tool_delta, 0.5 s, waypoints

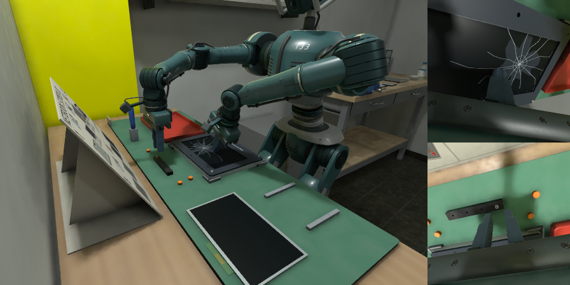R -168 333 703, 0 100 0, -54 0 84, 22. L 13 354 740, -23 91 35, -49 -42 76, 0. Base. Camera 392, 1 41 91, 100 -2 0

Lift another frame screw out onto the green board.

R403524493500499500500 L499497504501500500500 B500500500
